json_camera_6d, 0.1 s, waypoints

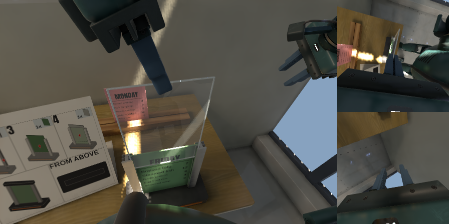R 322 -101 401, 1 29 96, -10 -95 29, 36. L -9 -40 197, 34 65 68, 20 66 -72, 2. Base. Head -11 42. Camera 518, 0 -74 -67
{"right": {"position": [0.322, -0.101, 0.401], "rotation": [-0.995, 0.093, -0.022, -0.096, -0.951, 0.292], "gripper": 0.036}, "left": {"position": [-0.009, -0.040, 0.197], "rotation": [0.919, -0.383, -0.091, 0.203, 0.660, -0.724], "gripper": 0.002}, "base": [0.000, 0.000, 0.000], "head": [-0.193, 0.740]}

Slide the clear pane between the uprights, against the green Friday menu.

{"right": {"position": [0.322, -0.102, 0.401], "rotation": [-0.995, 0.093, -0.034, -0.098, -0.949, 0.300], "gripper": 0.036}, "left": {"position": [-0.009, 0.011, 0.244], "rotation": [0.920, -0.381, -0.094, 0.202, 0.665, -0.719], "gripper": 0.000}, "base": [0.000, 0.000, 0.000], "head": [-0.190, 0.743]}
